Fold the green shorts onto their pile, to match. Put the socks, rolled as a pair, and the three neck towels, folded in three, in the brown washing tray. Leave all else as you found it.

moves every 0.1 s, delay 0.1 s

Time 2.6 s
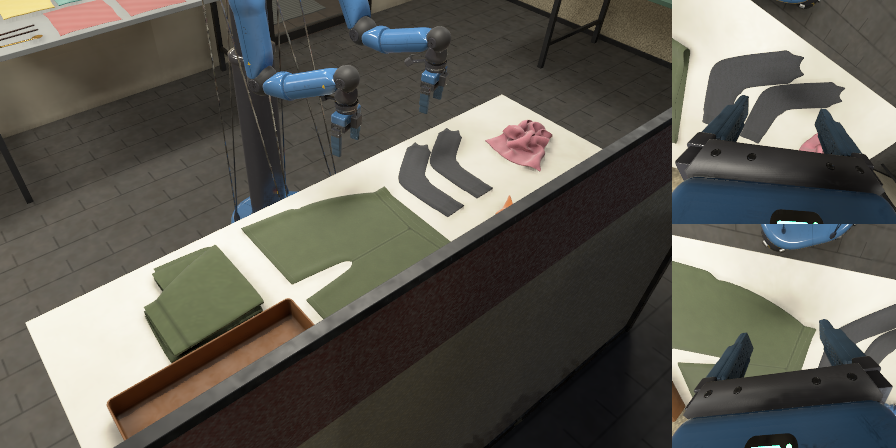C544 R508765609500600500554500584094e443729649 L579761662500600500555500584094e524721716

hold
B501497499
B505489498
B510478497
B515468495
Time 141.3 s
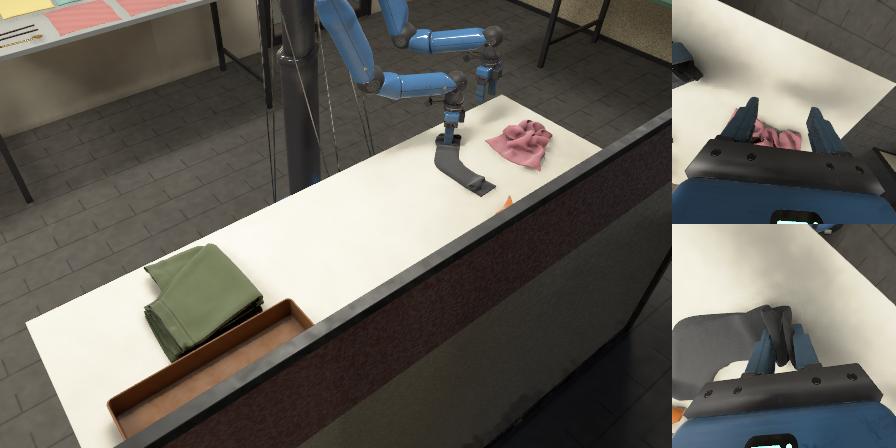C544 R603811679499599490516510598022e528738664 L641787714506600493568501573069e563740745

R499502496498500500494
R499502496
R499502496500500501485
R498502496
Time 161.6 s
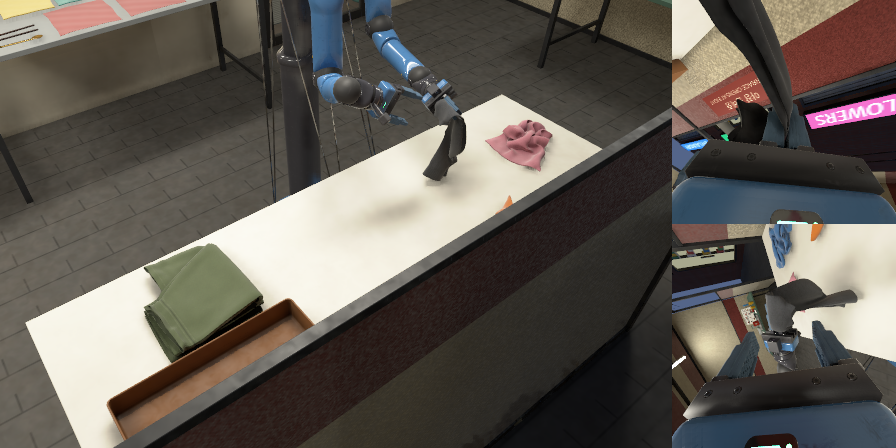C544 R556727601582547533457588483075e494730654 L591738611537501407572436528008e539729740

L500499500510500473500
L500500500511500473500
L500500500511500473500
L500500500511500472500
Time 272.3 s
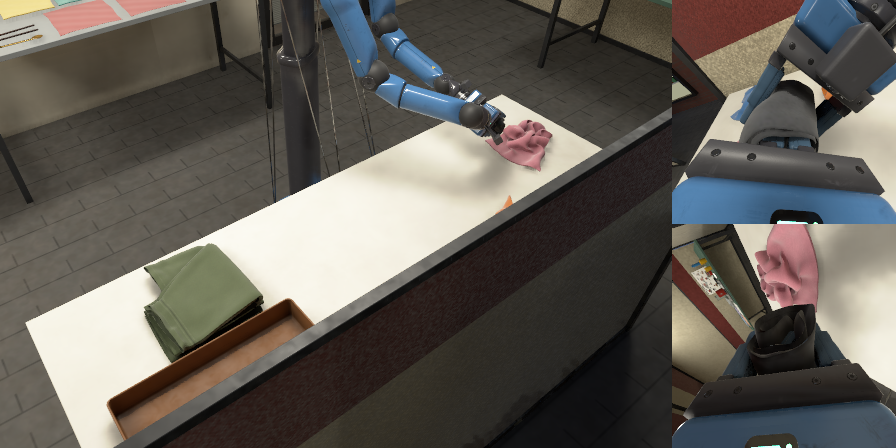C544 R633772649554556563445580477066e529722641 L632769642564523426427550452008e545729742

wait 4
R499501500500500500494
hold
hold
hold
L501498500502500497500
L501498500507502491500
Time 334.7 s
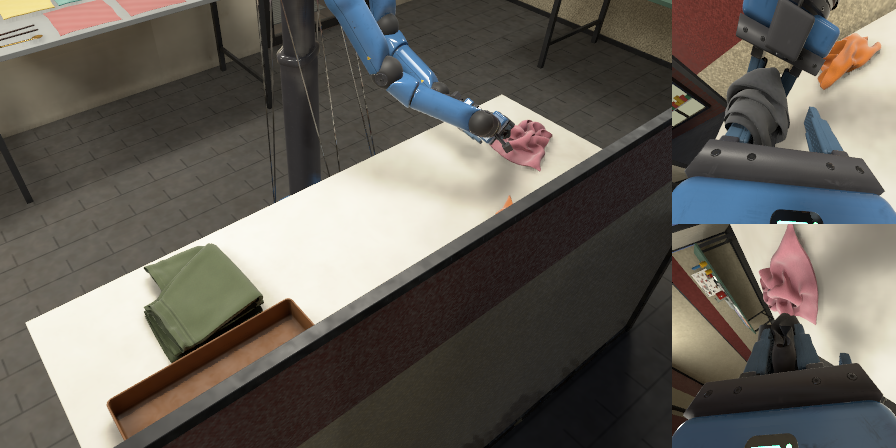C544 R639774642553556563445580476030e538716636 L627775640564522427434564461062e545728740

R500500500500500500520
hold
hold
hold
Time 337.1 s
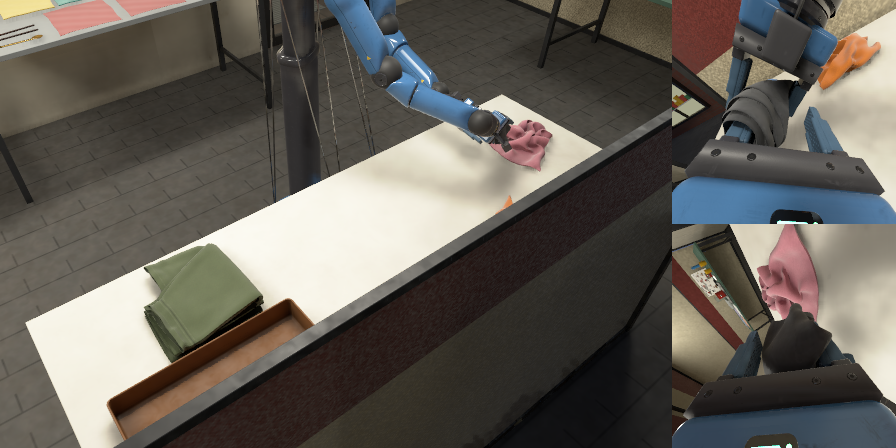C544 R639775644553556563445580476066e538717637 L627775640564522426434564461062e545728740

hold
R500500500500500500497
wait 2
R500499500
R500499500500500500497
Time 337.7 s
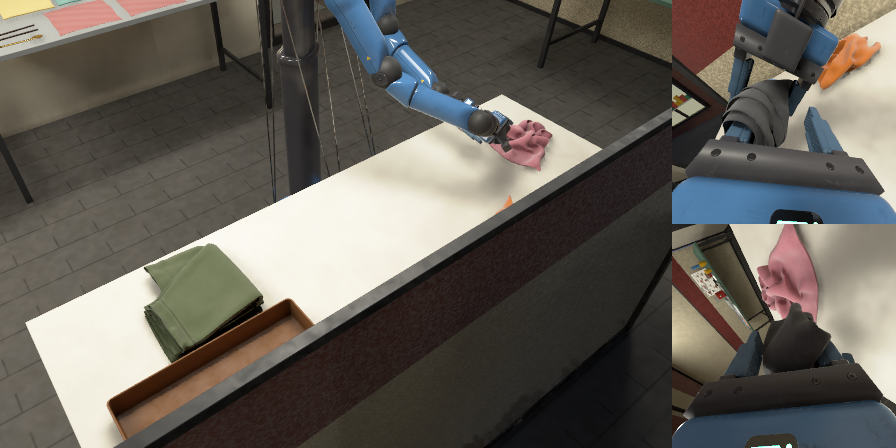C544 R639775644553556563445580476063e538717637 L627775640564522426434564461062e545728740

hold
R500500500500500500497
hold
R500499500500500500497
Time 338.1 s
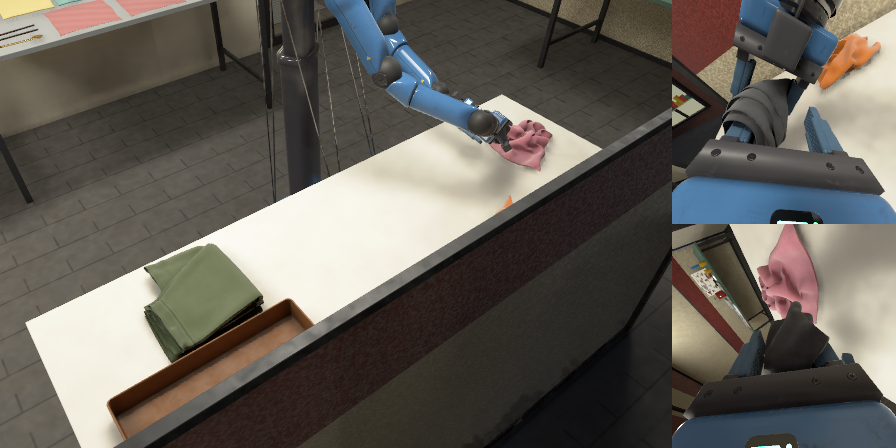C544 R639775644553556563445580476057e538717637 L627775640564522426434564461062e545728740

hold
R499500500500500500497
hold
R500500500500500500497
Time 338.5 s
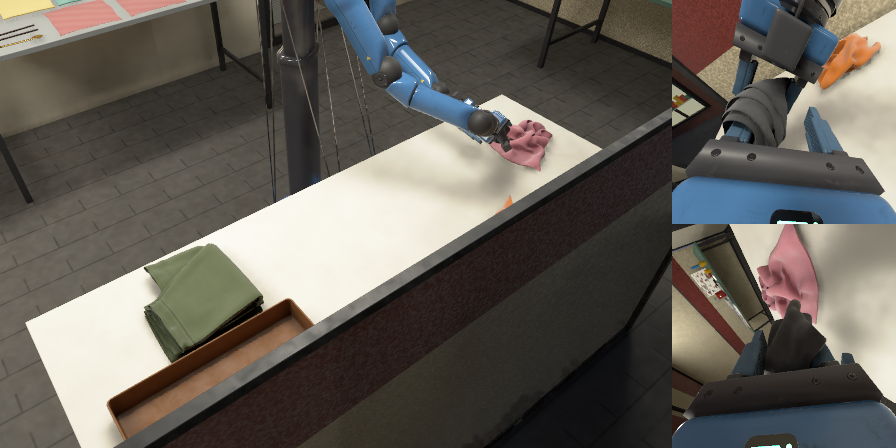C544 R639775644553556563444580476051e538717637 L627775640564522426434564461062e545728740

hold
R500499500500500500497
hold
R499500500500500500497
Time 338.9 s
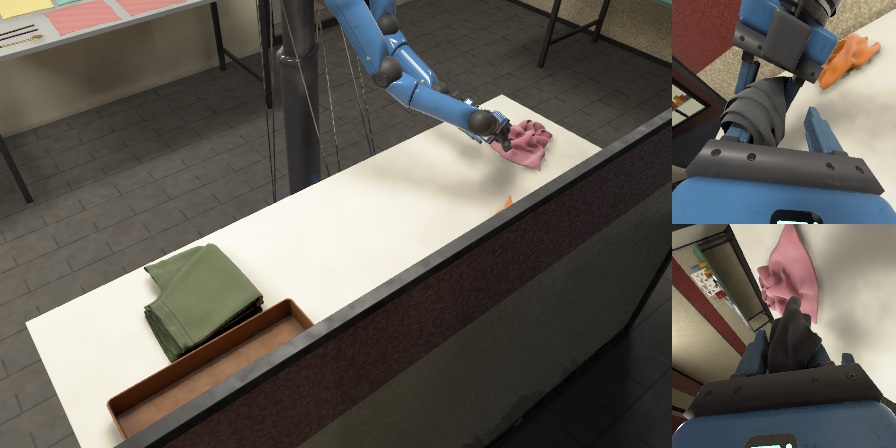C544 R639775644553556563445580476045e538717637 L627775640564522426434564461062e545728740

hold
R500500501500500500497
hold
R500499500500500500497
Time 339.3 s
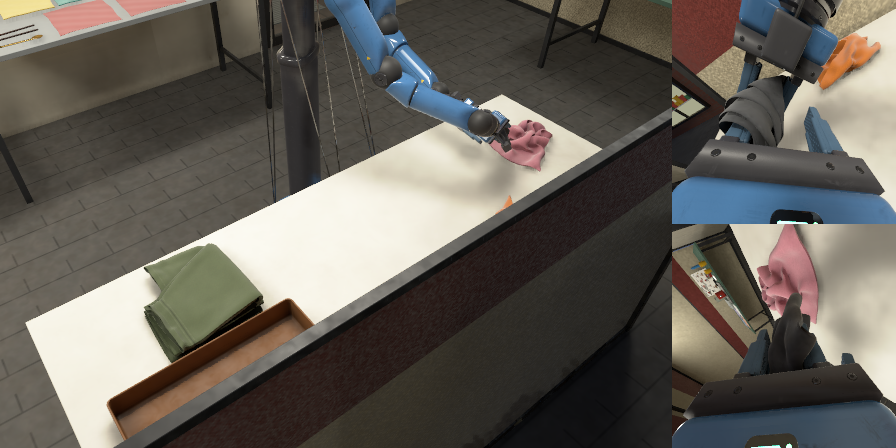C544 R639775644553556563444580476039e538717637 L627775640564522426434564461062e545728740

hold
R499500500500500499497
hold
R499500500500500500497
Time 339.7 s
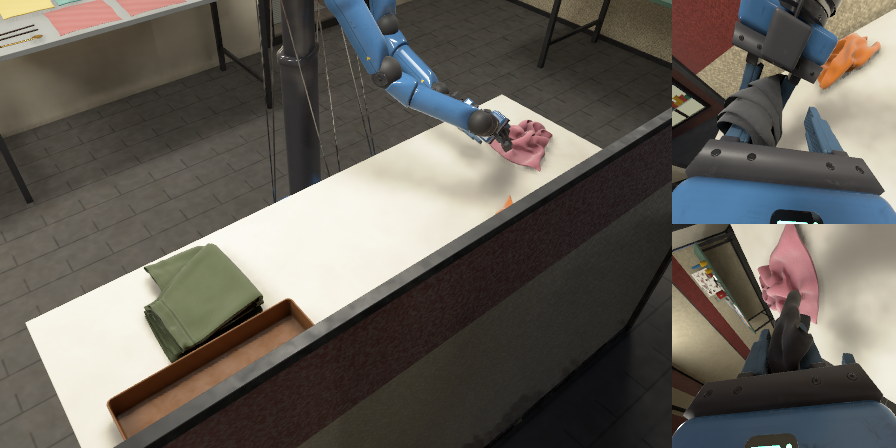C544 R639775644554556563445580476034e538717637 L627775640564522426433564461062e545728740

hold
R500500500500500500497
L501499500
R499501500500500500497
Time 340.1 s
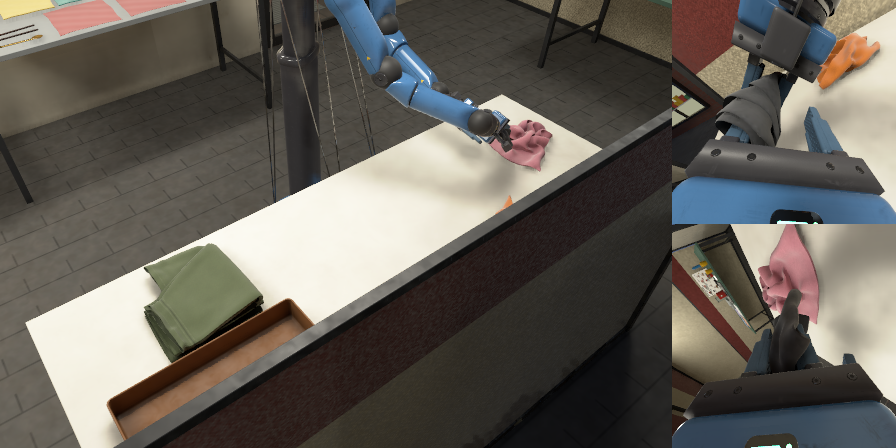C544 R639775644554556563445580476029e538717637 L627776640564522426433564461061e545728741

hold
R499500501500500500497
R499500501
R498501501500500500497
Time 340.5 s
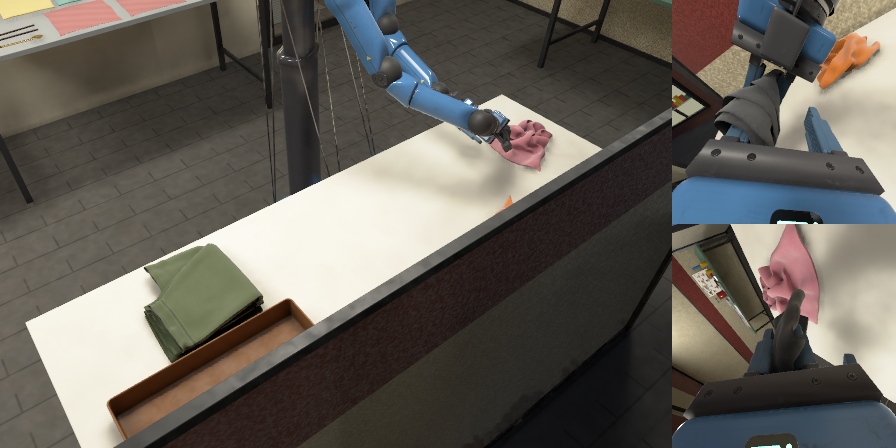C544 R639775644554556563445580477024e538717637 L627776640564522426433564461061e545728741

hold
R499501500500499500497
hold
R498501500499500500497
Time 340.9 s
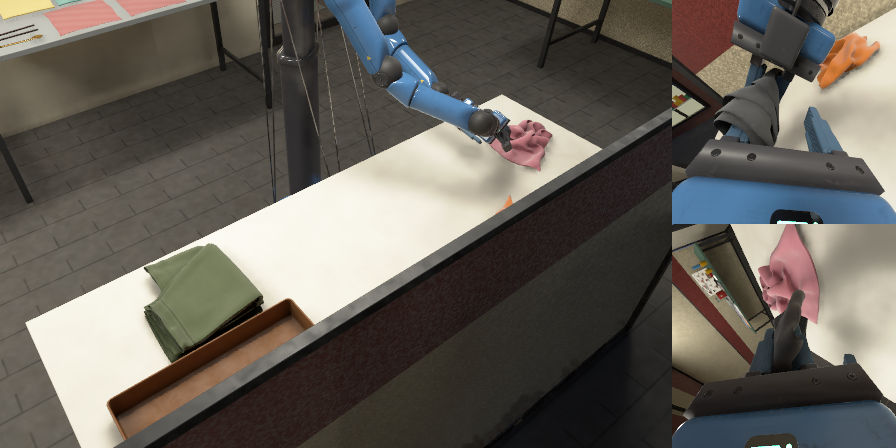C544 R639775644553556564445580476021e538717636 L627776640564522426433564461061e545728741

R498501501
R498500501500500500497
R498500501
R498501501500500500497
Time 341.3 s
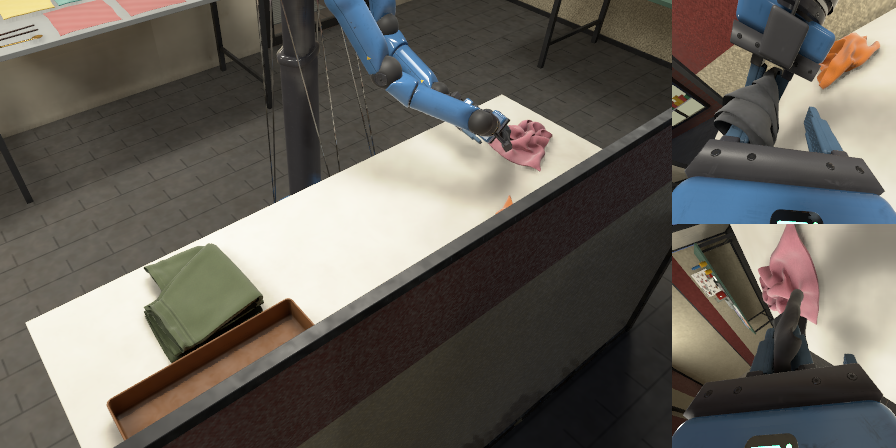C544 R639775644554556563445580476020e538717637 L627776640564522426433564461061e545728741

hold
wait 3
L500498501
L499497503
R498501501500499500497 L498497504
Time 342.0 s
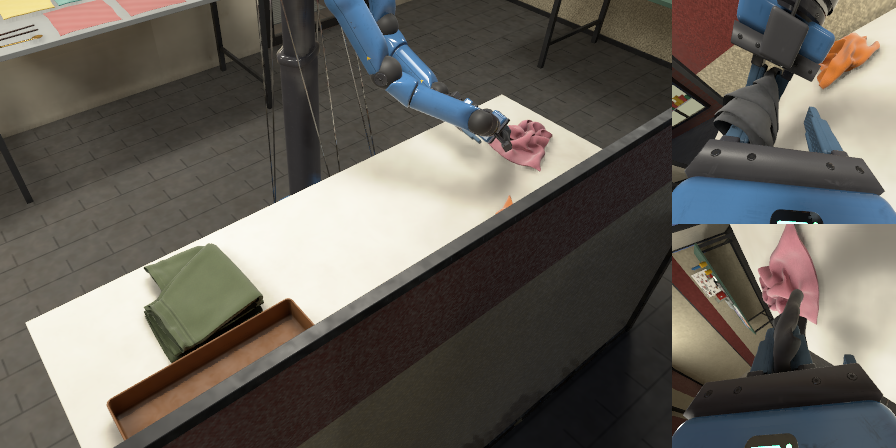C544 R639775644554556563444580476019e538717637 L626776641564522426433564461061e544728741

R499500500 L497497504
R500500500500500500497 L497498504
L496498504
R499500500500500499497 L496499505
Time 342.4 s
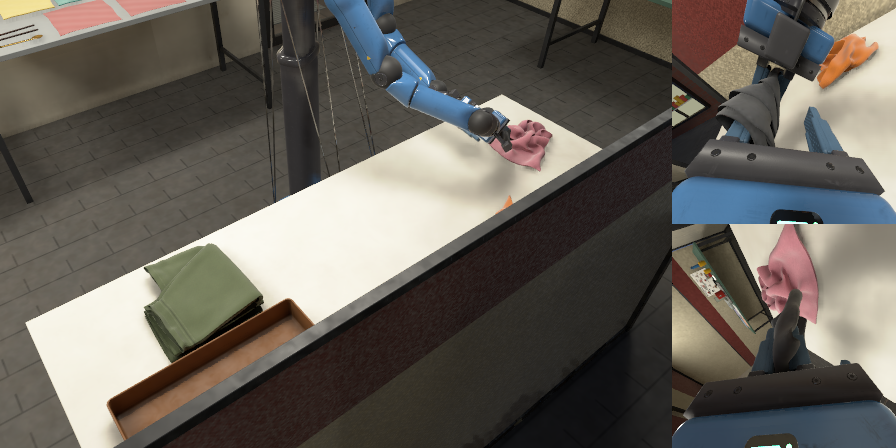C544 R639775644553556563444580476017e538717637 L625775642564522426434564461062e543729743

L496499504
R500499500500500500497
hold
hold
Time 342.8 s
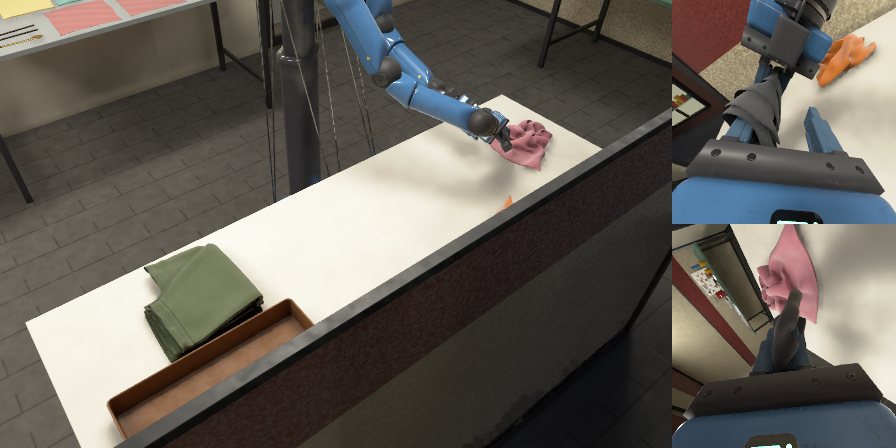C544 R639775644553556563445580476016e538717637 L624774644564522426434564461062e541729745

hold
hold
L497499503
L495498506
L494498507
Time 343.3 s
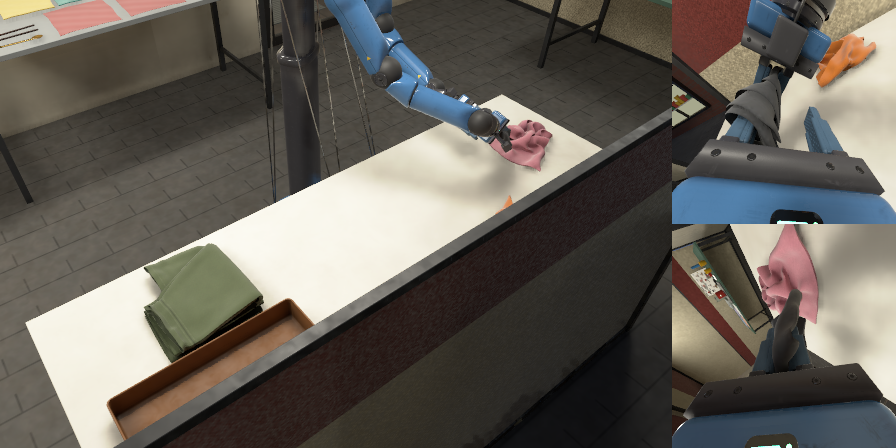C544 R639775644553556563445580476016e538717637 L623774644564522426433564461062e541729745

R500499500500500500497 L494498506
L495497506
R500500500 L495497506
L495498506
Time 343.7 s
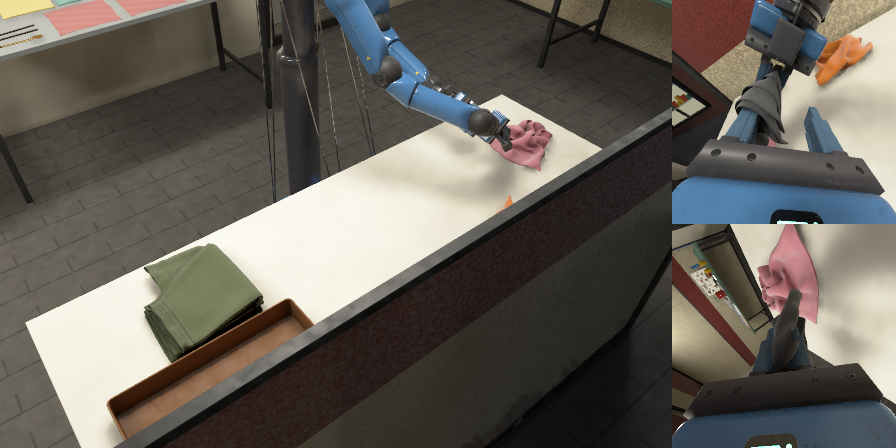C544 R639775644553556563445580476015e538717637 L621773647564522426433564461062e539730749

L495498505
L494497506
L494498506
hold
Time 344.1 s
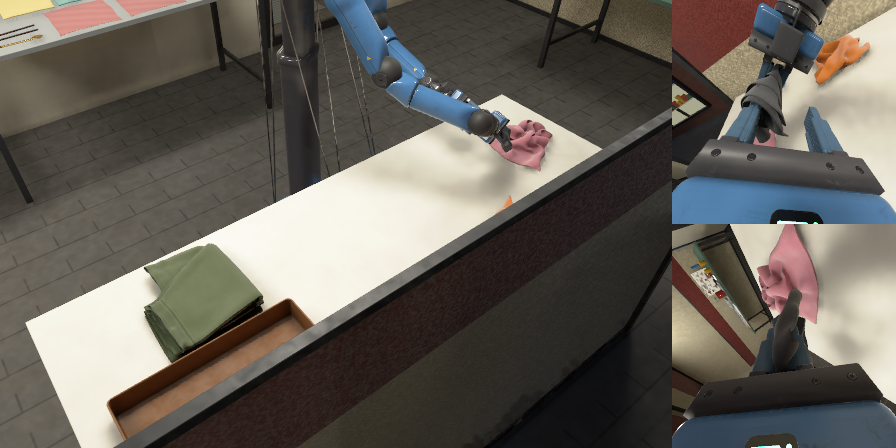C544 R639775644553556564445580476015e538717637 L619773650564522426434564461062e536730752

hold
L500499500
hold
L500500500500500500500
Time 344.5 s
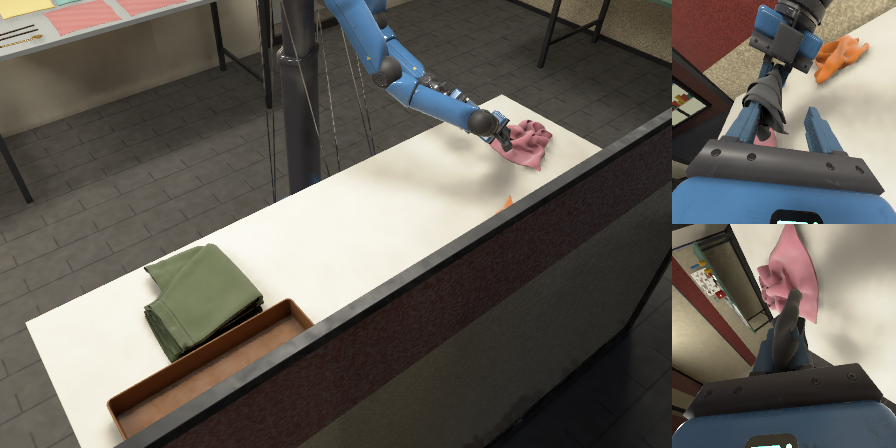C544 R639775644553556563445580476015e538717637 L618772650564522426434564461062e535730753

hold
hold
L496498504
L493497507
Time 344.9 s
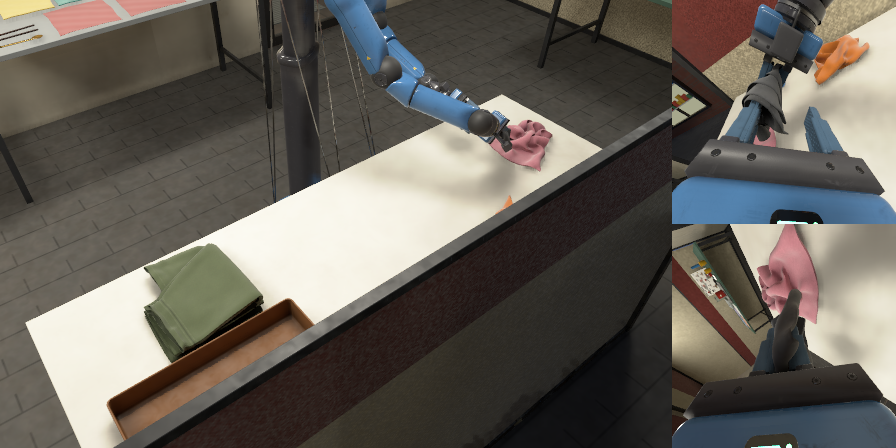C544 R639775644553556563445580476015e538717637 L618772650564522426434564461062e535730753

L492497509
L493496508
L493497508
L492496508
